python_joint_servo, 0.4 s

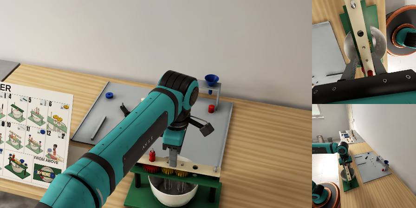R joints 11 -15 107 0 88 -106, 497 -82 1024, -1 0 -100, -99 -10 1, 39. Base. Camera -219 -282 1801, 74 26 -62, 33 -94 0
arm.servo_j([0.185, -0.254, 1.867, -0.004, 1.532, -1.858])
arm.gripper.move(0.039)
base.move(0.000, 0.000, 0.000)

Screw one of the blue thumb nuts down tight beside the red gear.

arm.servo_j([0.019, -0.151, 1.779, -0.004, 1.519, -1.692])
arm.gripper.move(0.042)
